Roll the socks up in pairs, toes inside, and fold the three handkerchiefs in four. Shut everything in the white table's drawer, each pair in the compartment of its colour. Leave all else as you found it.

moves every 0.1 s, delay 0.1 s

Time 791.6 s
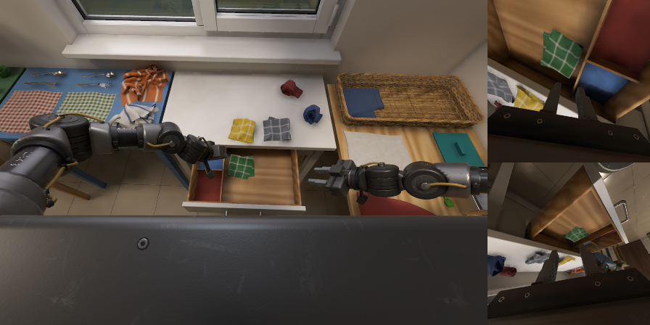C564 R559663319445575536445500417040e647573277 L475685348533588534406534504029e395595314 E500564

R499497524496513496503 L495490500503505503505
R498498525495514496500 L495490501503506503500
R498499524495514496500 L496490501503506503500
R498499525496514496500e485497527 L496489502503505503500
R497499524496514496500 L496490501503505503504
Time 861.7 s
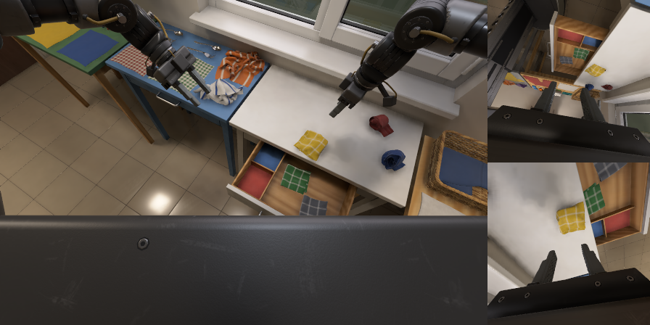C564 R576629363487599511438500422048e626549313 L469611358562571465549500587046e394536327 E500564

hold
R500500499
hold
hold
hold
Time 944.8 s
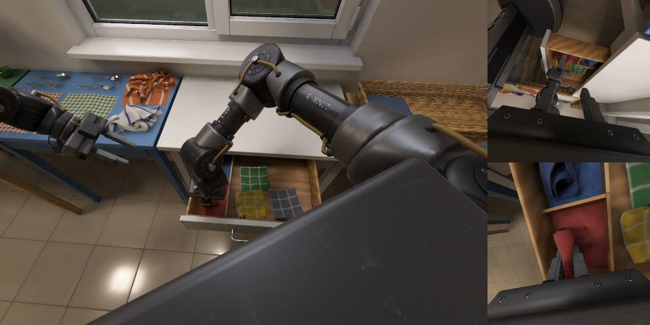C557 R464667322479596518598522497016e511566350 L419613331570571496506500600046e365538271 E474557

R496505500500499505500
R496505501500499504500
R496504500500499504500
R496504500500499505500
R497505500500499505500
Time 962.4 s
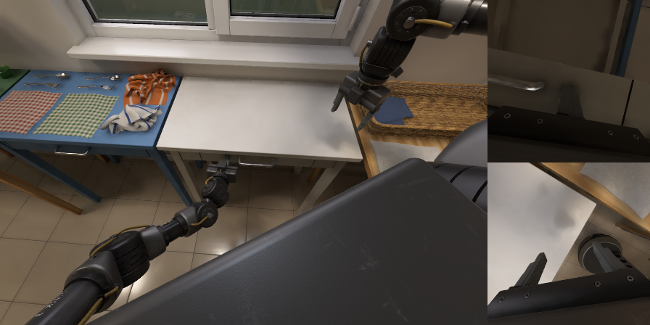C557 R579612365500600500559500419089e625533329 L481673370513536593401500513000e428624267 E474557

L496495476499501500500
L495493472498502500525
L493492470497503500500
L491490471497503501513e469499489
L490489473497503501500
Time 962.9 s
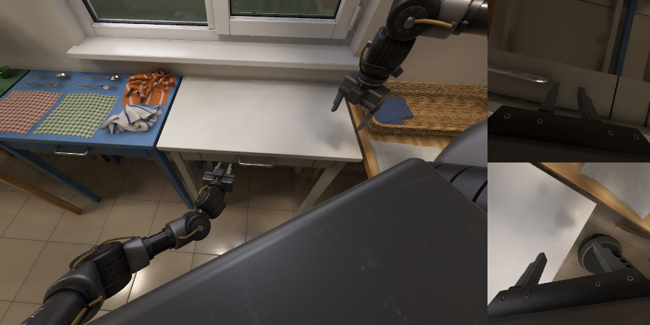C557 R579612365500600500559500419089e625533329 L479670357515539591401500516034e416627260 E474557

L488488474496504501513
L487487475496504501500
L486486476496504501513
L485486477496504500500e470490490
L485485478496504501511e470488491
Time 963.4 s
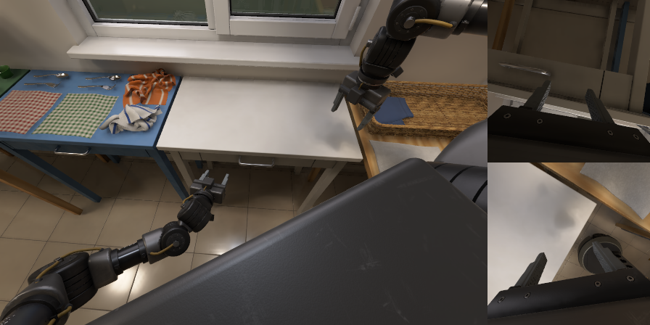C557 R579612365500600500559500419089e625533328 L473663343520546587403500523073e400624254 E474557

L485484479496504501500e470487492
L484483479496504501508e470485492
L484482480496504501500
L484481481495505502507
L485480483495505502500
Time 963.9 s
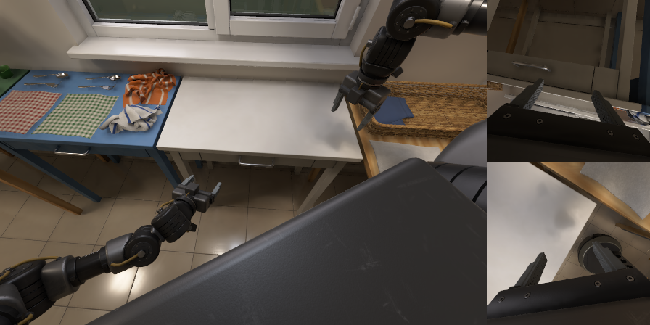C557 R579612365500600500559500419089e625533328 L464655332525552581404500530092e384617249 E474557

L484479484496505501508
L484479485496505501500
L484479487495505501503
L487482490496504501500e479466511
L491489493497503501500
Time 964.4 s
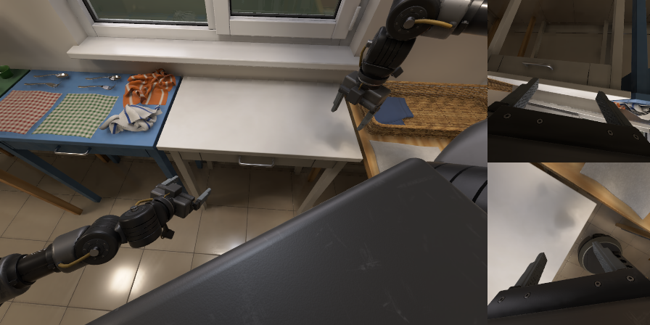C557 R579612365500600500559500419089e625533329 L457645324530559575407500537110e369603249 E474557

L495495497
hold
hold
hold
hold
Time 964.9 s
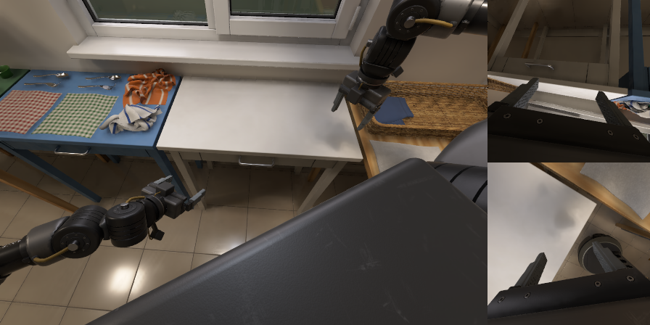C557 R579612365500600500559500419089e625533328 L453640321532561572409501540110e365596251 E474557

hold
hold
hold
hold
hold
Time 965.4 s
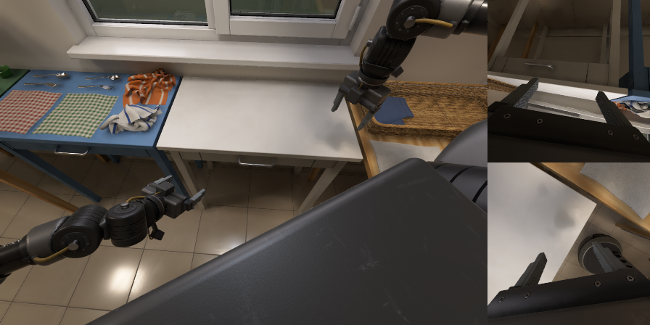C557 R579612365500600500559500419089e625533328 L453640321532562572409501540110e365596251 E474557

hold
hold
hold
hold
hold
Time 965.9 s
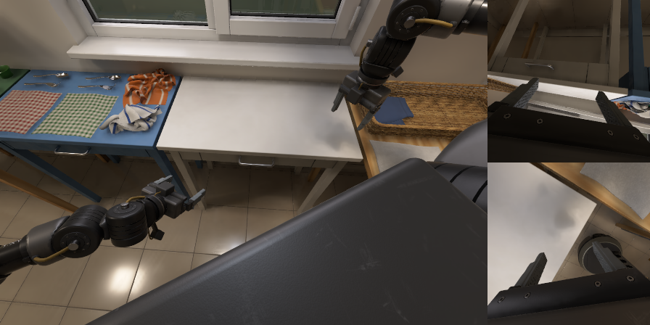C557 R579612365500600500559500419089e625533328 L453640321532562572409501540110e365596251 E474557

done
